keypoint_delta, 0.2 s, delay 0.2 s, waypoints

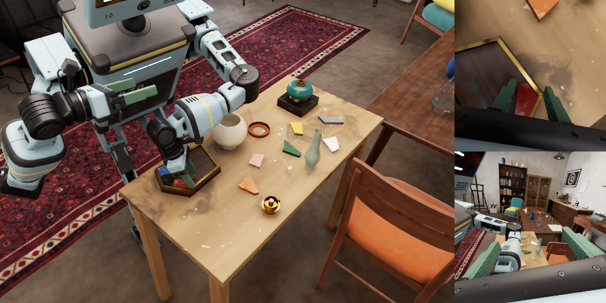R -195 465 684, 81 7 59, 57 -34 -75, 110. L -114 885 790, 36 93 0, 0 1 -100, 50. Base. Camera 1725, 0 70 72, 100 0 0

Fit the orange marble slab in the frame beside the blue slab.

R500499501501501499501502499 L537491516480496448531497501 B499500500
